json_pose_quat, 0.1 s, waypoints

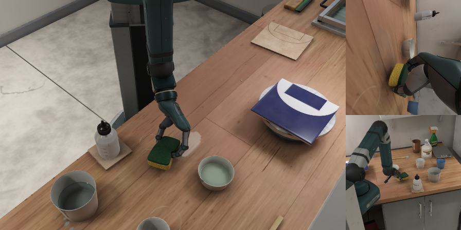R 587 76 40, 50 -41 -77, 63 77 0, 44, tips 16 15 124, 21 73 125, 4 76 126. Camera 1136 52 798, -67 5 -74, 6 100 0
{"arm": {"position": [0.587, 0.076, 0.040], "rotation": [0.322, 0.315, 0.885, -0.116], "gripper": 0.044, "thumb": [0.016, 0.015, 0.124], "index": [0.021, 0.073, 0.125], "middle": [0.004, 0.076, 0.126]}}

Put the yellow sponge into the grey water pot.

{"arm": {"position": [0.588, 0.073, 0.043], "rotation": [0.322, 0.316, 0.885, -0.117], "gripper": 0.027, "thumb": [0.015, 0.023, 0.123], "index": [0.021, 0.068, 0.124], "middle": [0.004, 0.071, 0.125]}}
